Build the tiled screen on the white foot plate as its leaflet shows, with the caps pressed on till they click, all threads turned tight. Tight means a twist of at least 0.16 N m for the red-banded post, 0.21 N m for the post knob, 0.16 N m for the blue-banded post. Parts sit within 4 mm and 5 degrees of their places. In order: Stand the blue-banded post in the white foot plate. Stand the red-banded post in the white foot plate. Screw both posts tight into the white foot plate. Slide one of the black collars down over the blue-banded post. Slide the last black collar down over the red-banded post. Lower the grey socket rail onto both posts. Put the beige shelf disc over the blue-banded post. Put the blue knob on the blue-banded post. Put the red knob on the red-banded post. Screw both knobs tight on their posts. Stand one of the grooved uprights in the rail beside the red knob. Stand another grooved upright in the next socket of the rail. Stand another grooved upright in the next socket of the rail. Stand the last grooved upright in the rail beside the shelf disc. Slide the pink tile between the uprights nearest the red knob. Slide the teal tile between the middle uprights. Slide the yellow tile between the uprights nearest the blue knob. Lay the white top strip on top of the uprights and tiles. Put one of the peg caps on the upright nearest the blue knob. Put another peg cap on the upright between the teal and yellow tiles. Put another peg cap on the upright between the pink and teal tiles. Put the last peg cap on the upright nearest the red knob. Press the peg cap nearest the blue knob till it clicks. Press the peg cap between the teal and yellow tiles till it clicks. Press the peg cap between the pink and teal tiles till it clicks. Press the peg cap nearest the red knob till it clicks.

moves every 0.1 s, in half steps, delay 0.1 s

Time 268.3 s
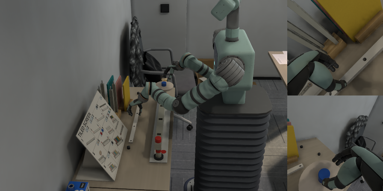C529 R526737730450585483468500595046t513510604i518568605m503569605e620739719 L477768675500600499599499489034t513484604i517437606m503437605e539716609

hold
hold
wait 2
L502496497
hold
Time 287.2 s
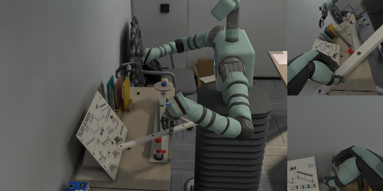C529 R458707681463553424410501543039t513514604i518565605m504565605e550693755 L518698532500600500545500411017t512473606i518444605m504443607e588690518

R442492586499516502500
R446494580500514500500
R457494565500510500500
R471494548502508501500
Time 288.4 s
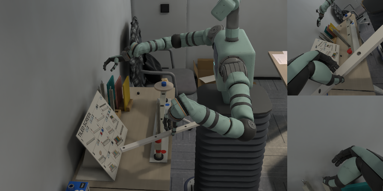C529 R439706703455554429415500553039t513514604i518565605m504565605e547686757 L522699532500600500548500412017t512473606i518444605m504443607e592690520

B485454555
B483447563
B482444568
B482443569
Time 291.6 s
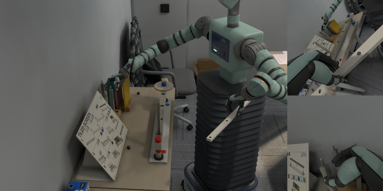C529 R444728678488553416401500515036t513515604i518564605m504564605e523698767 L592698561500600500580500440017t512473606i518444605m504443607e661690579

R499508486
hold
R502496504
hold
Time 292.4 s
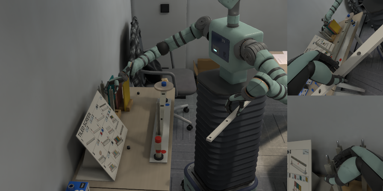C529 R444730674488553416401500515029t513520605i519561606m503561606e523699761 L592698560500600500580500440017t512473606i518444605m504443607e661690579

Rt502512498i500493499m500493498
Rt502512497i499493498m500493497
Rt501511497i499493498m500493497
Rt500512497
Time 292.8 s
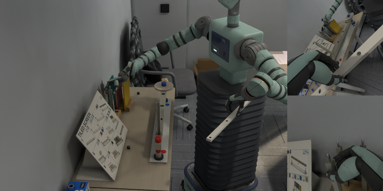C529 R444730674488553416401500515016t514527604i519555605m503555604e523699761 L592698561500600500580500440017t512473606i518444605m504443607e661690579

Rt499512496
Rm500495498
hold
hold
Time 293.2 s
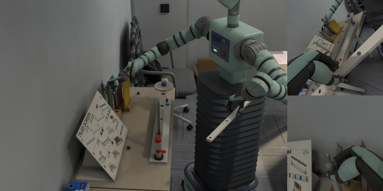C529 R444730674488553416401500515015t513527604i519555604m503555603e523699761 L592698560500600500580500440017t512473606i518444605m504443607e661690579

R502476504
R503450502e490476513
R510428499e487468518
R524420491498498499500
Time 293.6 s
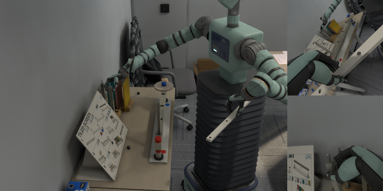C529 R444725674487553416401500515015t513527604i519555604m503555603e522697763 L592698560500600500580500440017t512473606i518444605m504443607e661690579

R552434473
R576456460500498500500
R587466455500496500500
R588470453498496499500e506518487
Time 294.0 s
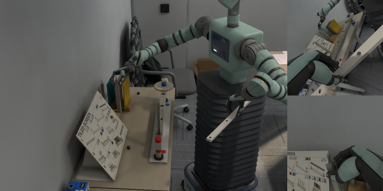C529 R454712669488553416401500514015t513527604i519555604m503555603e522696765 L592698561500600500580500440017t512473606i518444605m504443607e661690579

R586470452498496499500e505516480
R587472455498496499500e507516474
R587470455498496499500e507514466
R588470453498496499500e506514459
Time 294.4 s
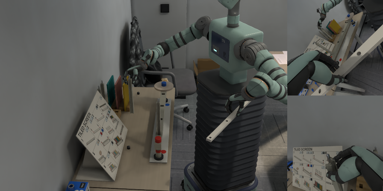C529 R476705656491553415401501511015t512527604i519555604m503555603e523700761 L592698560500600500580500440017t512473606i518444605m504443607e661690579

R588470453500496500500
R588470453500496500500
R588470453498496499500
R587472455498496499500e512506442
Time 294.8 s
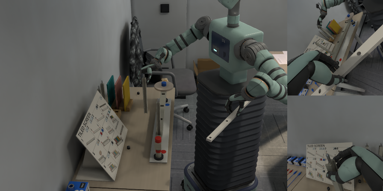C529 R496699645493552415400501509015t512527604i519555604m503555603e525704751 L592698560500600500580500440017t512473606i518444605m504443607e661690579

R579482459500496500500e512504446
R569494465500496500500e517510454
R543514480e517516476
R518530494e512514496
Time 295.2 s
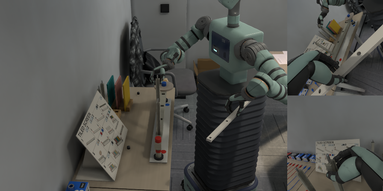C529 R512697636495552415400502507015t513527604i519555604m503555603e529706739 L592698560500600500580500440017t512473606i518444605m504443607e661690579

R504522500
hold
hold
R502496504
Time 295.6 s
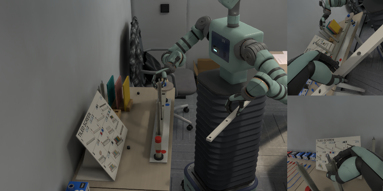C529 R513701635495552415400502506015t512527604i519555604m503555603e530708739 L592698561500600500580500440017t512473606i518444605m504443607e661690579

hold
R500500507
R498504508
R499508506
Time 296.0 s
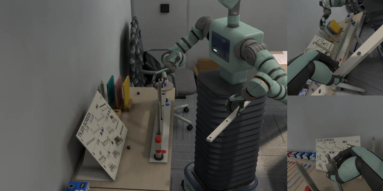C529 R513702636495552415400502506015t512527604i519555604m503555603e530708740 L592698560500600500580500440017t512473606i518444605m504443607e661690579

R501514506
R503520502
R504522500501500503500
R506524501
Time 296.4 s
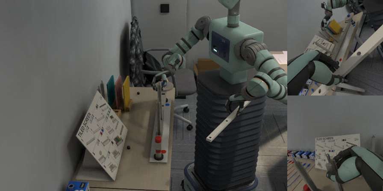C529 R513706636495552415400502506015t512527604i519555604m503555603e531710741 L592698561500600500580500440017t512473606i518444605m504443607e661690579

R506522501
R503512502
hold
hold
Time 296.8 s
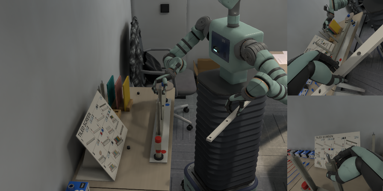C529 R513710636495552415400501506015t512527604i519555604m503555603e533712742 L592698560500600500580500440017t512473606i518444605m504443607e661690579

hold
Rt500506498i500497499m500497499
Rt499500500i500499500m500499500
Rt500499500i500501500m500501500
Rt500499500i500502500m500502500
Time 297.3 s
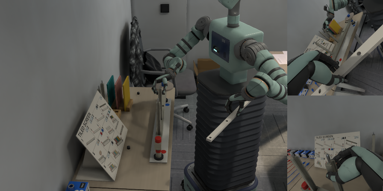C529 R513710636495552415400501506017t512525604i519555605m503555604e533712742 L592698560500600500580500440017t512473606i518444605m504443607e661690579

Rt500499500i500503500m500503500
Rt500498500i500503500m500503500
Rt501490500i500509501m500508501
Rt501490500i499507501
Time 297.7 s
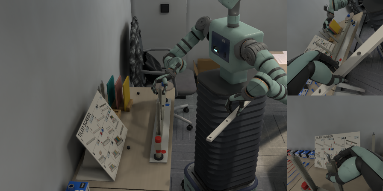C529 R513710636495552415400501506023t512524604i519559605m503559604e533712742 L592698560500600500580500440017t512473606i518444605m504443607e661690579

Ri499504500m501505501
Rt500496500i499501500
hold
hold
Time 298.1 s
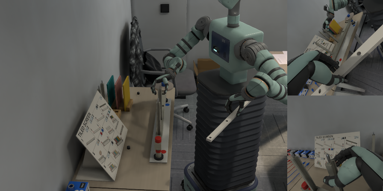C529 R513710636495552415400501506037t513515604i518565605m503565605e533712742 L592698560500600500580500440017t512473606i518444605m504443607e661690579

R503490514e493494507
R503480533
R495474546
R484474553
